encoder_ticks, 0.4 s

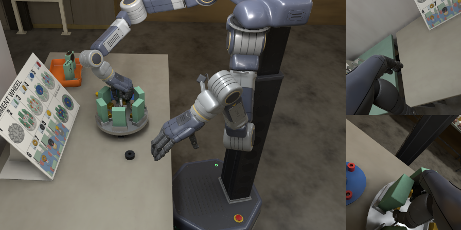R joints 9 71 -97 51 103 -99 -128, 444 -75 95, 4 -10 -99, -99 11 -5, 20, tips 15 22 125, 15 71 126, 6 43 73, -10 40 63, -22 39 57. L joints 75 32 -21 120 46 -116 -22, 341 420 274, 0 0 -100, -100 0 0, 96, tips 15 12 123, 21 -106 124, 4 -106 125, -13 -107 122, -28 -104 102. Torso joints 662. Base. Camera 527 1099 987, -19 -74 -64, -98 22 4
2146,2861,948,2633,3215,924,590,20,15,22,125,15,71,126,6,43,73,-10,40,63,-22,39,57,2903,2409,1813,3410,2572,734,1799,96,15,12,123,21,-106,124,4,-106,125,-13,-107,122,-28,-104,102,662,0,0,2048

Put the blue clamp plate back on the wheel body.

2174,2945,979,2712,3274,861,655,20,16,22,125,15,71,126,6,44,74,-10,40,65,-22,40,59,2903,2409,1813,3410,2571,734,1799,96,15,12,123,21,-106,124,4,-106,125,-13,-107,122,-28,-104,102,662,0,0,2048
